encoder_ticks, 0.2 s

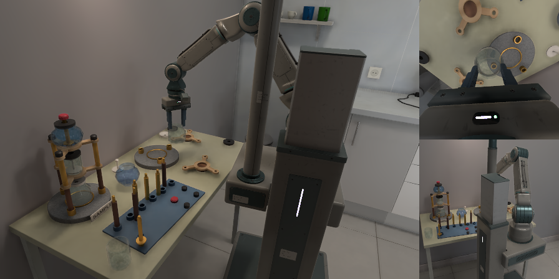R joints -61 35 24 99 -17 50 42, 164 510 157, -1 -1 -100, -77 64 0, 51. Torso joints 396. Base. Camera -848 70 622, 86 25 -44, 30 -95 4
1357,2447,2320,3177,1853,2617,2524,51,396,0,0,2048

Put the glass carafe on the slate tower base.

1294,2505,2313,3089,1842,2646,2565,45,396,0,0,2048
